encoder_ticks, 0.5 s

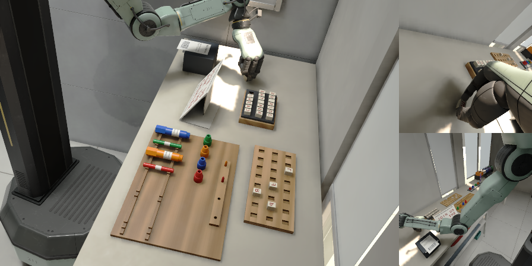R joints -47 29 75 -37 -100 81, 575 347 29, 0 0 -100, 74 -67 0, 5, tips 20 39 148, 22 73 150, 8 53 84, -13 48 75. Torso joints 638. Base. Camera 767 -869 805, -20 72 -67, 93 36 11
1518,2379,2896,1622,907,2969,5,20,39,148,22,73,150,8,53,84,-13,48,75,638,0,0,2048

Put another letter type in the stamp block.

1517,2382,2913,1620,891,2957,0,20,51,145,23,62,147,8,53,78,-13,49,70,638,0,0,2048
